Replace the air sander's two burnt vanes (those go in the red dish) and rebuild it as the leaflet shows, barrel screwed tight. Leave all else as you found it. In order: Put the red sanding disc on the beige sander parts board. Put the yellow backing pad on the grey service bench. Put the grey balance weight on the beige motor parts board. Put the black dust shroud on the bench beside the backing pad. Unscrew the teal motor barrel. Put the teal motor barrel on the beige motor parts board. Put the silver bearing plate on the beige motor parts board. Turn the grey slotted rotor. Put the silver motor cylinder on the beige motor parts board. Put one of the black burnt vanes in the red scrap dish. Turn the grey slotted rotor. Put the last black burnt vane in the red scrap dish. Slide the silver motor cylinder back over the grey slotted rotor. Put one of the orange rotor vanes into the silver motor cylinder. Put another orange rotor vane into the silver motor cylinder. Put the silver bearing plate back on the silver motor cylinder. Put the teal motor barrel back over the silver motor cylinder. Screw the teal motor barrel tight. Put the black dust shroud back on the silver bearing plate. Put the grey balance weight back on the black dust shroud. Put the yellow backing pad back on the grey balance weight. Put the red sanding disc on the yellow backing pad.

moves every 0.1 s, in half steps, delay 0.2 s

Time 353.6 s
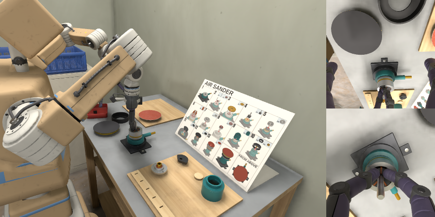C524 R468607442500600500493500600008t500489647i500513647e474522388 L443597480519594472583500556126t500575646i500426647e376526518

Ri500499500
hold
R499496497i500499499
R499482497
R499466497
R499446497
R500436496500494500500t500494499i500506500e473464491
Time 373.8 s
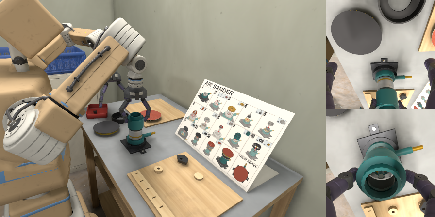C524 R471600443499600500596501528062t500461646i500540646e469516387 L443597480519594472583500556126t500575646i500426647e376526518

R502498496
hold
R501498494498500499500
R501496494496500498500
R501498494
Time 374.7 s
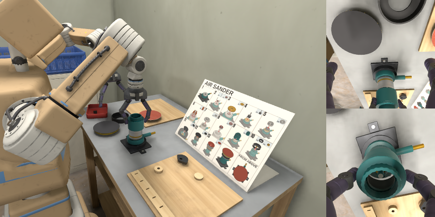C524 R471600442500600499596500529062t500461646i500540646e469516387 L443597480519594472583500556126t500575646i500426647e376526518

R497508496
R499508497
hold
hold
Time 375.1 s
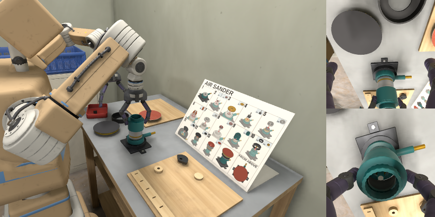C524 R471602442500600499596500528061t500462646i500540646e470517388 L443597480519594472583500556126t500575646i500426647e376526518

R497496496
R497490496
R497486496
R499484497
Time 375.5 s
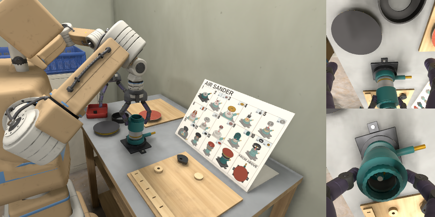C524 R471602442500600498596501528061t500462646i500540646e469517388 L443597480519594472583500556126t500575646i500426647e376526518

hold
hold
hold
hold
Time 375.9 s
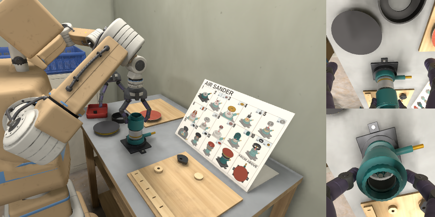C524 R471600442500600498596500529062t500462646i500540646e469516387 L443597480519594472583500556126t500575646i500426647e376526518

hold
R501498494
hold
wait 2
R497496496501500498500
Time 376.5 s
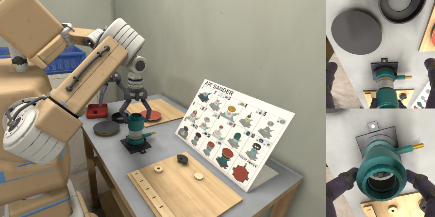C524 R472600442500600498596500529062t500462646i500540646e469516387 L443597480519594472583500556126t500575646i500426647e376526518

R496498498500500496500
R496498498500500496500
R497500496
R497504496
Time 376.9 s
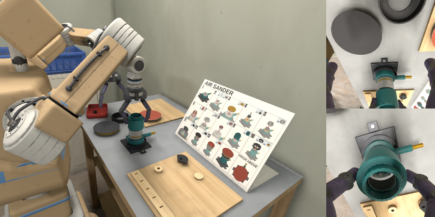C524 R471600442502600498596498528062t500462646i500540646e468516387 L443597480519594472583500556126t500575646i500426647e376526518

R499510497
R499512497
R500510496
R500504496
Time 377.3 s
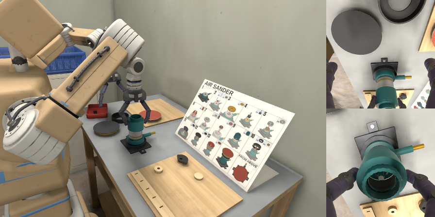C524 R471603442502600498596498529062t500462646i500540646e469517388 L443597480519594472583500556126t500575646i500426647e376526518

hold
hold
R499508497t500522495i500467491
R499518497t500536488i500449479
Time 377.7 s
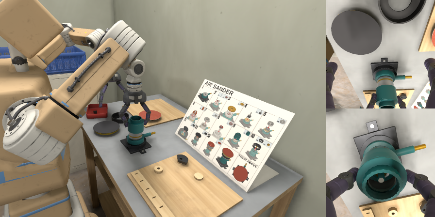C524 R471603442502600499596498529061t500462646i500540646e469517388 L443596480519594472583500555126t500575646i500426647e376526518

R499522497t500542484i500442472
R499520497t500543483i500442472
R497518496
R500514496
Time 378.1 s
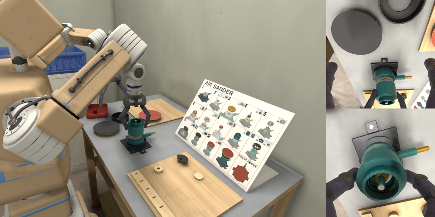C524 R471608442502600499596498529059t500463645i500539646e471520389 L443597480519594472583500556126t500575646i500426647e376526518

R500506496
R500500496501508498500
R502500496500546500500
R502500496499590502500
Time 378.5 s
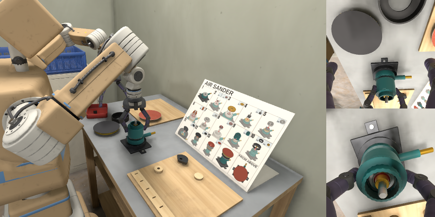C524 R471610442503600499596497527059t500463645i500539646e471521389 L442596480519594472583500556126t500575646i500426647e376526518

R502500496500612500500
R502500496500616500500
R500500496500618500500e509518505
R500500496500618500500e504508502
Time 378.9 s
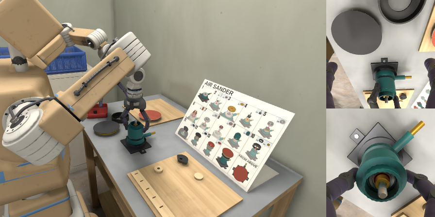C524 R471610442501600497589498455059t500463645i500539646e474525391 L443597480519594472583500556126t500575646i500426647e376526518

R500498496500616500500e503504499
R501498494500614500500e507508499
R501500494502618501500e509504496
R498500495502618501500e508500493
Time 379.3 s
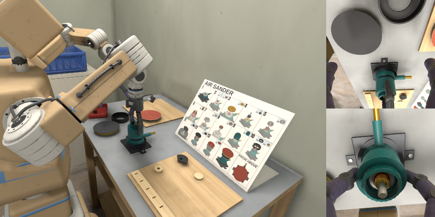C524 R471610442499600497526497403059t500463645i500539646e475526391 L443597480519594472583500556126t500575646i500426647e376526518

R498498495499616502500
R498500495499618502500e509506496
R498500495500616500500e508502493
R497498494500616500500e510504494
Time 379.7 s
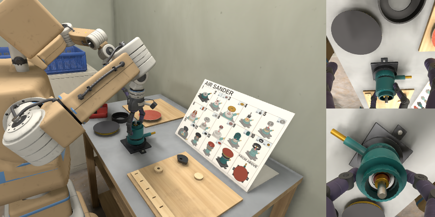C524 R472610442496600499443497418059t500463645i500539646e477526389 L443597480519594472583500556126t500575646i500426647e376526518

R496500495500616500500e509506496
R496500495500616500500e506504497
R496498495500614500500e504502497
R497500496500616500500e500500500
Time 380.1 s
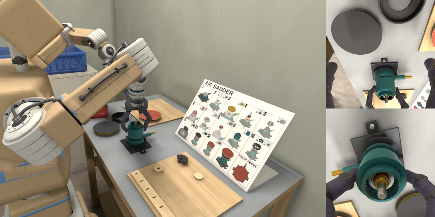C524 R472610442497600502401498489059t500463645i500539646e478527387 L443597480519594472583500555126t500575646i500426647e376526518

R496500498500614500500e499502502
R496498498500614500500e498502504
R496500498500614500500e495500504
R496500498500616500500e495502506
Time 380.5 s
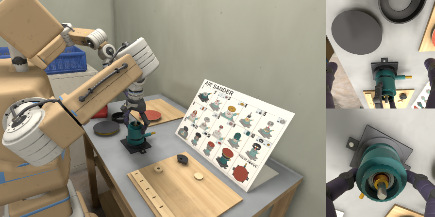C524 R472610442500600503427498568059t500463645i500539646e479526387 L443596480519594472583500556126t500575646i500426647e376526518

R498498499500614500500e492500507
R498500499500612500500e491498509
R498500499500612500500e493502510
R498500499500608500500t500533490i500453483
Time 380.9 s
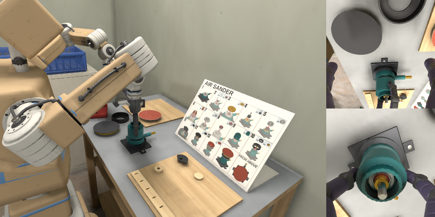C524 R471610442502600502503498600059t500463645i500539646e477526388 L443596480519594472583500556126t500575646i500426647e376526518

R501500498500566500500t500512498i500482498
R501500498500524500500t500499500i500501500
Rt500497500i500503500
Rt500496500i500505500
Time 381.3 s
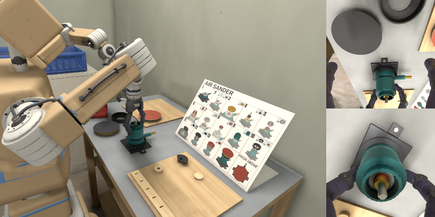C524 R471610442503600501552497585062t500461645i500539646e477527389 L443597480519594472583500556126t500575646i500426647e376526518

Rt500493500i500507500
Ri500505500
Rt500497500i500502500
hold
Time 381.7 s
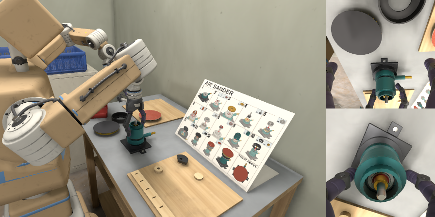C524 R471611442503600501552498585075t500454645i500546646e477527389 L443597480519594472583500555126t500575646i500426647e376526518

hold
R499498497500450500500
R499498497500400500500e493482492
R498496495502384501500
R498496495502380501500
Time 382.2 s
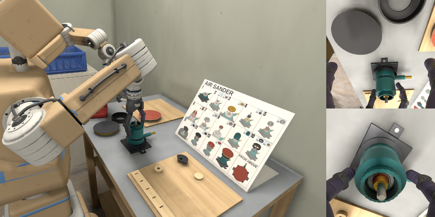C524 R471611442503600501530498595076t500453645i500546646e477525388 L443597480519594472583500556126t500575646i500426647e376526518

R499496497500380500500e488480496
R501498498500380500500
R499498497500380500500
R499498497500382500500e481484501
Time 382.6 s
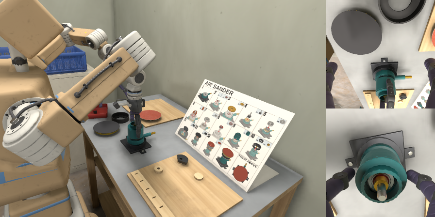C524 R471611442500600503444498583076t500453645i500546646e475521386 L443596480519594472583500556126t500575646i500426647e376526518

R499496497502380501500
R499496497502378501500
R499498497500378500500
R501498498501380498500e493502510
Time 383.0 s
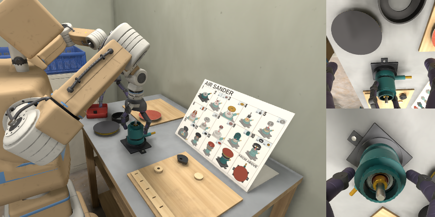C524 R471611442497600502400497508076t500453645i500546646e471517386 L443597480519594472583500556126t500575646i500426647e376526518

R501498498502380501500e503510508
R499498497502380501500e500510509
R499498497501378498500e494506511
R499496497501380498500e494506511
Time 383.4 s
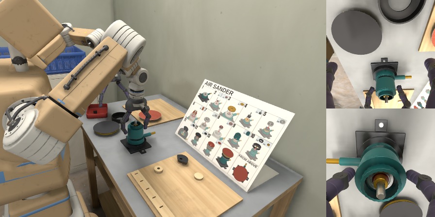C524 R471611442496600500432497427076t500453645i500546646e470517388 L443597480519594472583500555126t500575646i500426647e376526518

R497498496500378500500e494506511
R497498496500378500500e494506508
R499498497502380501500e496506507
R499498497502380501500e497504505
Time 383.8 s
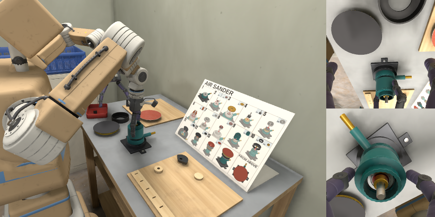C524 R471611442498600497515497401076t500453645i500546646e468518389 L443597480519594472583500556126t500575646i500426647e376526518

R499496497501378498500e497502505
R499496497501388498500t500506501i500494501
R499498497500430500500
hold
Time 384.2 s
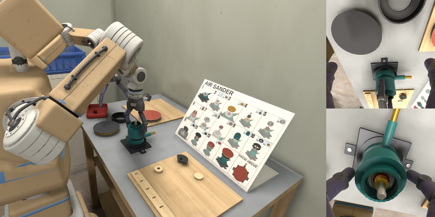C524 R471611442501600497586498449075t500454645i500546646e467517390 L443596480519594472583500556126t500575646i500426647e376526518

Rt500505500i500495500
Rt500506499i500490499
Rt500523495i500466491
Rt500537488i500448478
Rt500542484i500443472
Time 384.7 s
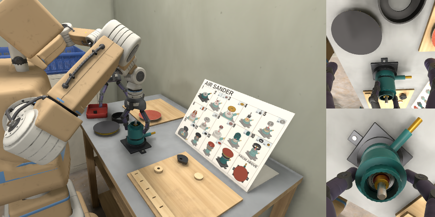C524 R471611442501600497595498469063t500460646i500540647e466517390 L443597480519594472583500556126t500575646i500426647e376526518

R499498497500508500500t500543483i500442471
R499496497500550500500
R500496496500594500500
R500496496500616500500t500542484
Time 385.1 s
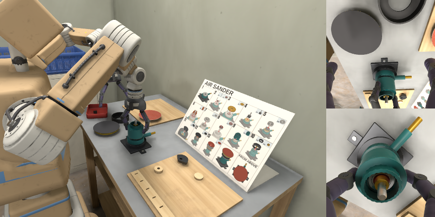C524 R471611442501600497593498462060t500462645i500538646e467518390 L442596480519594472583500556126t500575646i500426647e376526518

R500496496500620500500
R500496496500620500500
R500496496500622500500
R498496495500620500500
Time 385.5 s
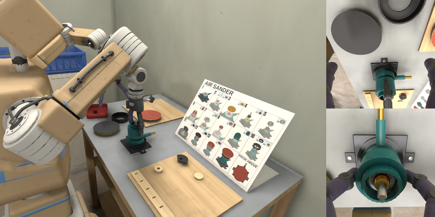C524 R471611442498600497532498405060t500462645i500538646e473523390 L443597480519594472583500556126t500575646i500426647e376526518

R498496495500622500500e516520499
R498496495500620500500
R498496495500618500500e508506497
R497496496499620502500e502496496
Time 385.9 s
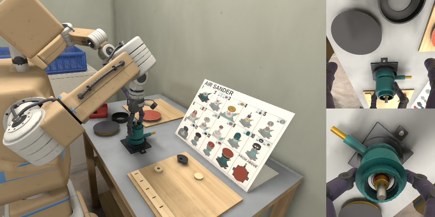C524 R471611442497600500446498416060t500462645i500538646e478527388 L443597480519594472583500556126t500575646i500426647e376526518

R497496496500620500500e501498498
R497496496500618500500e504502497
R497496496499620502500e503502499
R497496496499622502500e502504501
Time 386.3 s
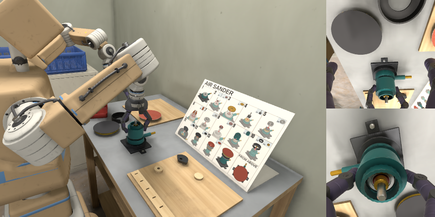C524 R472611442498600502401498489060t500462645i500538646e479527387 L443597480519594472583500555126t500575646i500426647e376526518

R497496496500622500500e498502504
R497496496500620500500e494496503
R496496498500620500500e493496505
R496496498500622500500e492498507
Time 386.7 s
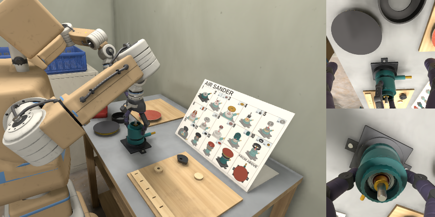C524 R471611442500600503430498571060t500462645i500539646e479527387 L443597480519594472583500555126t500575646i500426647e376526518

R498496499500622500500e492500507
R499496497500620500500e494504508
R499496497500612500500t500533490i500453482e497510510
R499496497500570500500t500512498i500482497
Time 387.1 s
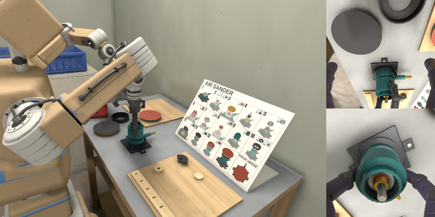C524 R471611442502600502513498599060t500462645i500539646e477526388 L443597480519594472583500556126t500575646i500426647e376526518

R499496497500526500500t500499500i500501500
Rt500497500i500503500
Rt500496500i500505500
R499498497t500494500i500506500
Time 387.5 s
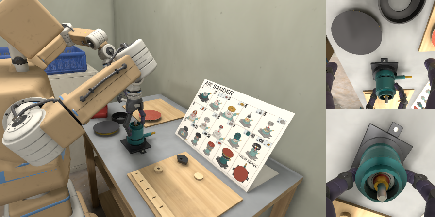C524 R471611442503600501553498585064t500460646i500540646e477527389 L443597480519594472583500556126t500575646i500426647e376526518

hold
Ri500502500
Rt500499500
hold
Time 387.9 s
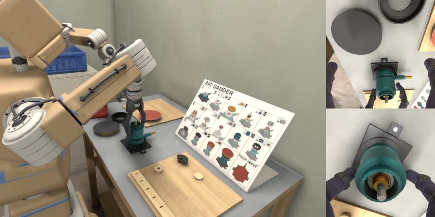C524 R471611442503600500553498585076t500454646i500546646e477528389 L443597480519594472583500556126t500575646i500426647e376526518

hold
R499498497502450501500e496486495
R499498497502400501500
R500496496501380498500
R500496496500378500500
